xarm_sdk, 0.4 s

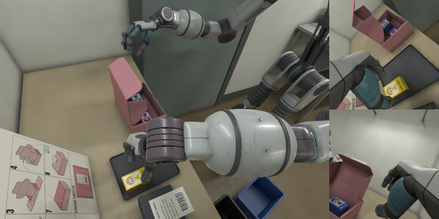R 776 -218 1000, 52 47 -71, 68 28 68, 52, tips 22 22 153, 30 94 154, 5 94 154. L 862 311 913, 19 22 -96, -24 96 17, 57, tips 21 -19 153, 30 -97 155, 6 -97 154. Base. Camera 892 565 1474, -24 -62 -75, -96 28 7
right.set_servo_cartesian([775.9, -218.4, 1000.5, 136.3, -10.2, 121.8])
right.set_gripper_position(374)
right.move_thumb(21.7, 21.6, 153.4)
right.move_index(30.0, 94.4, 154.3)
right.move_middle(5.4, 94.3, 154.2)
left.set_servo_cartesian([861.5, 311.5, 912.6, 170.1, 13.8, -168.3])
left.set_gripper_position(409)
left.move_thumb(21.2, -19.4, 152.8)
left.move_index(30.0, -96.9, 154.6)
left.move_middle(5.7, -97.2, 154.3)
base.move(0.0, 0.0, 0.0)

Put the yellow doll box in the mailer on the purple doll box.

right.set_servo_cartesian([776.2, -218.3, 1000.9, 136.2, -10.2, 121.8])
right.move_thumb(21.8, 21.5, 153.4)
right.move_index(30.0, 94.0, 154.3)
right.move_middle(5.4, 95.1, 154.3)
left.set_servo_cartesian([871.6, 308.4, 857.1, 170.5, 14.1, -168.7])
left.move_thumb(21.3, -20.0, 152.8)
left.move_index(30.0, -97.1, 154.6)
left.move_middle(5.7, -96.8, 154.3)
base.move(0.1, 0.0, 0.0)
